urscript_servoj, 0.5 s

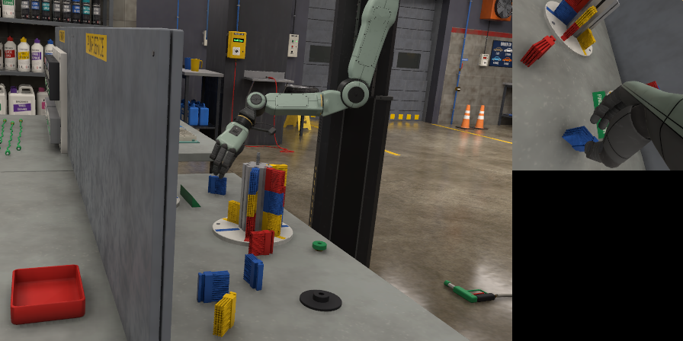R joints 92 4 82 33 -59 -86, 156 -509 85, -13 -31 -94, 92 -40 1, 32, tips 19 31 148, 30 82 151, 9 82 150, -13 49 80. Torso joints 835. Base. Camera 1944 -576 510, -97 10 -23, 8 99 7
servoj([1.6056, 0.0729, 1.4322, 0.5776, -1.0232, -1.4968])
rq_move(183)
set_thumb([0.019, 0.031, 0.148])
set_index([0.030, 0.082, 0.151])
set_middle([0.009, 0.082, 0.150])
set_ring([-0.013, 0.049, 0.080])
set_torso([0.835])
set_base([0.000, 0.000, 0.0000])

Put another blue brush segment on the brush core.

servoj([1.6030, 0.0903, 1.3092, 0.6129, -0.9285, -1.5693])
rq_move(229)
set_thumb([0.019, 0.041, 0.148])
set_index([0.030, 0.070, 0.150])
set_middle([0.008, 0.070, 0.150])
set_ring([-0.013, 0.048, 0.079])
set_base([0.000, 0.000, -0.0003])
